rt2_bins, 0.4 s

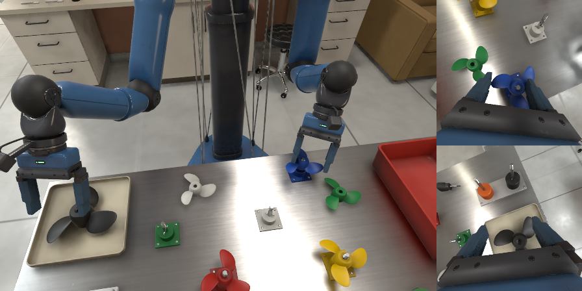R 576 -467 143, 51 -10 -86, -19 -98 0, 94. L 488 116 65, 43 -25 -87, -51 -86 0, 72. Camera 883 -177 631, -65 8 -75, 14 99 -1

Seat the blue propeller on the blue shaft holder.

0 128 128 128 128 128 128 0 128 128 123 128 127 128 28
